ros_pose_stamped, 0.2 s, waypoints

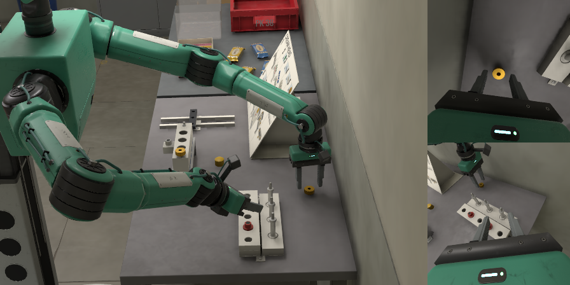R 575 -239 158, 62 51 -60, 64 -77 0, 42. L 749 26 37, 0 0 -100, -99 -14 0, 50. Base. Camera 558 -1699 1195, -4 86 -51, 100 2 -5
right_pose: {position: {x: 0.5747, y: -0.2392, z: 0.1584}, orientation: {x: -0.843, y: -0.302, z: -0.419, w: 0.150}}
right_gripper: {position: 0.0419}
left_pose: {position: {x: 0.7489, y: 0.0255, z: 0.0367}, orientation: {x: 0.756, y: -0.654, z: 0.001, w: 0.001}}
left_gripper: {position: 0.0502}
base: {forward: 0.0000, left: 0.0000, turn_left: 0.000}

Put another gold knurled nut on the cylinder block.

right_pose: {position: {x: 0.5749, y: -0.2392, z: 0.1583}, orientation: {x: -0.843, y: -0.302, z: -0.419, w: 0.150}}
left_pose: {position: {x: 0.7493, y: 0.0260, z: 0.0203}, orientation: {x: 0.756, y: -0.654, z: 0.001, w: 0.001}}
base: {forward: -0.0001, left: 0.0000, turn_left: 0.000}
